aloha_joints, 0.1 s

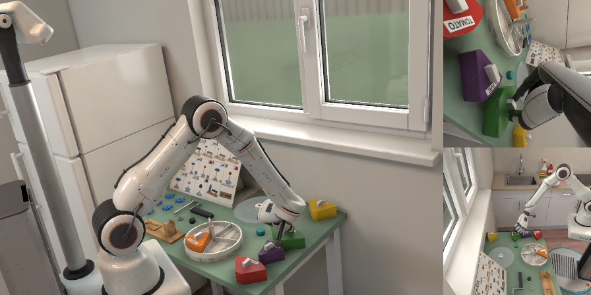R joints 2 45 108 -79 -60 -2, 649 171 69, 58 26 -77, -36 93 5, 9, tips 22 44 176, 23 87 178, 8 62 105, -14 57 94, -30 56 85. Torso joints 574. Base. Camera -69 -1045 957, 37 86 -36, 88 -44 -15
[0.031, 0.790, 1.878, -1.371, -1.048, -0.032, 0.07, 0.022, 0.044, 0.176, 0.023, 0.087, 0.178, 0.008, 0.062, 0.105, -0.014, 0.057, 0.094, -0.030, 0.056, 0.085, 0.574, 0.000, 0.000, 0.000]

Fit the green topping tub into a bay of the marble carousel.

[0.031, 0.789, 1.878, -1.371, -1.047, -0.032, 0.03, 0.021, 0.048, 0.176, 0.023, 0.082, 0.178, 0.008, 0.062, 0.105, -0.014, 0.057, 0.094, -0.031, 0.056, 0.084, 0.574, 0.000, 0.000, 0.000]
